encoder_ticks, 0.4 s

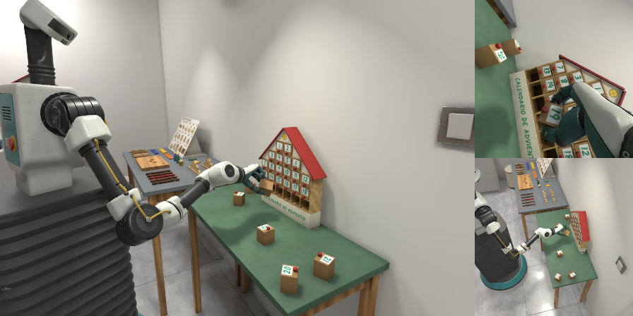R joints 6 32 104 7 -33 -10, 564 -427 141, 57 -44 -69, 82 38 43, 40, tips 15 19 124, 23 74 125, 6 74 125, -10 43 56, -22 41 51. Torso joints 284. Base. Camera -273 -952 506, 77 59 -24, 61 -79 -2
2113,2417,3231,2124,1669,1932,40,15,19,124,23,74,125,6,74,125,-10,43,56,-22,41,51,284,0,0,2048

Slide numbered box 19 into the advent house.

2267,2298,3165,2322,1522,1411,26,16,36,121,23,66,124,6,66,123,-10,42,56,-21,41,51,284,0,0,2048
